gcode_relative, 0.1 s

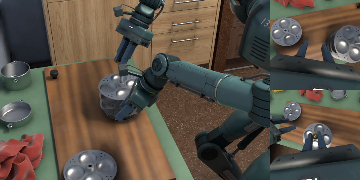R 539 11 986, 47 32 -82, 58 -82 1, 17. L 545 162 914, 55 -19 -82, -32 -95 0, 44. Base. Camera 581 986 1611, -7 -79 -60, -100 9 0

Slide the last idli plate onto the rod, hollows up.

T1 G91 G1 X-0.6 Y-0.1 Z-1.7 A0.0 B0.0 C0.0 S0.0
T2 G91 G1 X13.3 Y16.3 Z-4.3 A-0.2 B-0.2 C1.5 S44.1
